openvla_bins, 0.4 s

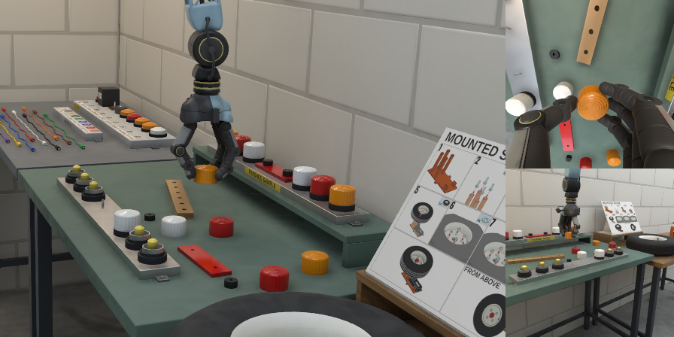R -110 2 1900, -4 97 24, 92 -6 40, 48, tips 0 -32 174, 30 24 176, 0 40 179, -30 25 176. Camera 1448, 5 -97 -24

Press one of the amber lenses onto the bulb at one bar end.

67 114 173 128 126 127 57 128 128 128 128 128 128 128 128 128 128 128 128
